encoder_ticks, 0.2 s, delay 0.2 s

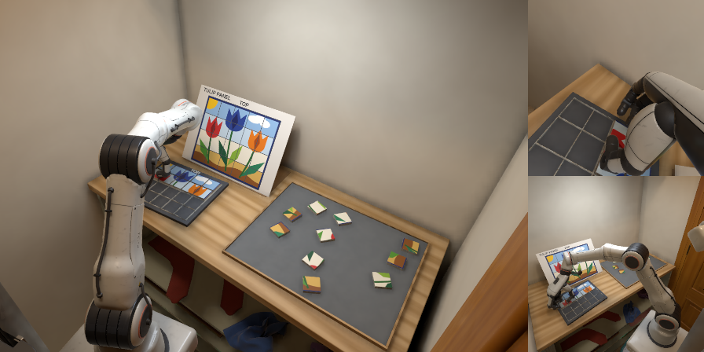R joints -16 27 84 18 82 -106, 575 308 42, -17 2 -99, 6 100 1, 26, tips 24 33 154, 24 99 156, 9 62 105, -14 57 93, -31 56 82. Torso joints 357. Base. Camera -213 -435 858, 73 28 -62, 39 -92 4
1860,2358,3000,2250,2979,846,26,24,33,154,24,99,156,9,62,105,-14,57,93,-31,56,82,357,0,0,2048

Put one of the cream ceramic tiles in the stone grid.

1855,2334,3038,2260,2964,846,27,23,33,154,23,99,156,9,62,105,-14,57,93,-31,55,84,357,0,0,2048
